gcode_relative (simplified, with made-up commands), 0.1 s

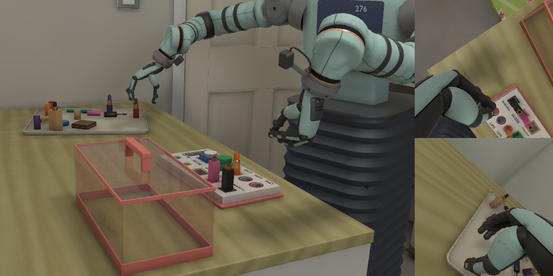R 414 -461 902, 0 2 -100, 75 -66 -1, 42, tips 12 12 104, 20 67 105, 5 67 105. L 633 145 966, -9 -87 -48, -4 -48 88, 0, tips 10 -34 103, 18 -39 104, 3 -41 105. Base. Camera 1363 624 1195, -72 -64 -27, -67 74 4

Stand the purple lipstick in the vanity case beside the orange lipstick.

T1 G91 G1 X-6.3 Y-22.3 Z-0.1 A-0.1 B0.1 C-3.1 S42.0
